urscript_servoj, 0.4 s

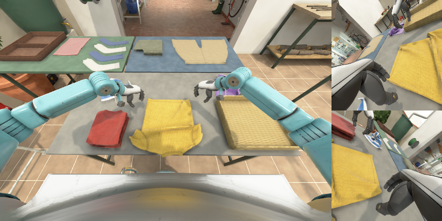R joints 48 43 -50 95 60 -60 -2, 523 -199 954, 0 0 -100, 76 65 0, 44, tips 15 17 124, 21 76 125, 4 77 125. L joints 57 47 -67 105 54 -55 18, 490 157 955, -1 0 -100, -78 62 0, 44, tips 15 -17 124, 21 -76 126, 4 -76 126. Torso joints 389. Base. Head 0 56. Camera 114 0 1433, 56 0 -83, 0 -100 0
servoj([0.8304, 0.7545, -0.8645, 1.6655, 1.0443, -1.0485, -0.0362]) # right
rq_move(138) # right
set_thumb([0.015, 0.017, 0.124]) # right
set_index([0.021, 0.076, 0.125]) # right
set_middle([0.004, 0.077, 0.125]) # right
servoj([0.9864, 0.8132, -1.1717, 1.8349, 0.9430, -0.9668, 0.3180]) # left
rq_move(137) # left
set_thumb([0.015, -0.017, 0.124]) # left
set_index([0.021, -0.076, 0.126]) # left
set_middle([0.004, -0.076, 0.126]) # left
set_torso([0.389])
set_base([0.000, 0.000, 0.0000])
set_head([0.0013, 0.9792])

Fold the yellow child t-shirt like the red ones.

servoj([0.9820, 0.5705, -0.8913, 1.3341, 1.1924, -1.0726, -0.3661]) # right
servoj([1.1230, 0.5842, -1.1749, 1.3902, 1.2209, -0.9392, -0.1396]) # left
rq_move(138) # left
set_head([0.0030, 0.9767])
